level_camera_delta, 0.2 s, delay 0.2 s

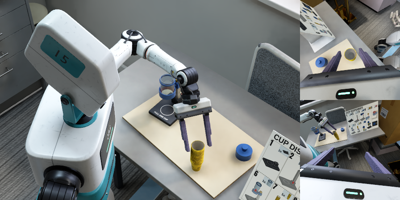R -84 1227 669, 56 63 54, 46 31 -84, 128. L 143 1435 1127, 15 83 -54, -96 0 -27, 73. Base. Camera 1590, -2 73 69, 100 2 0

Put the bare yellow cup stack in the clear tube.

L500496500500500500471 B500500500
